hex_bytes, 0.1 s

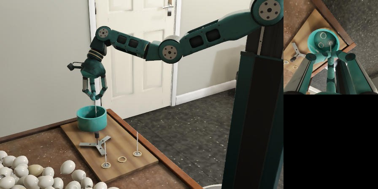R -186 496 1079, 0 100 0, 66 0 75, 0, tips 0 -7 151, 7 4 150, -7 4 150. Camera 624, 0 41 91, 100 0 0

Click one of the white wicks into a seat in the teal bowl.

7FE802848800800800FFF800800800800800800800800800
